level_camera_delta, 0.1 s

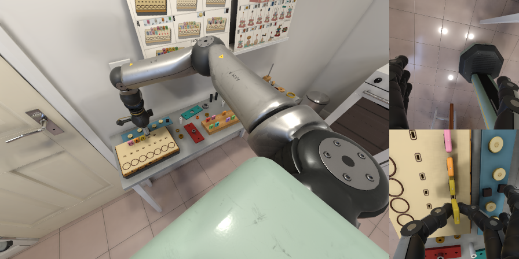R -242 561 443, -3 100 5, -51 -6 86, 1, tips 0 -9 144, 23 78 145, 0 10 147, -23 78 145. L -480 401 -48, 0 100 0, 80 0 61, 126, tips 0 76 145, 23 -74 147, 0 -74 147, -23 -74 147. Base. Head -37 51. Camera 661, 0 77 63, 100 0 0

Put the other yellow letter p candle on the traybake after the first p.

R502500501500500500499t500524486i500500500m500460472r500500500 L500500500500500500500 B500500500
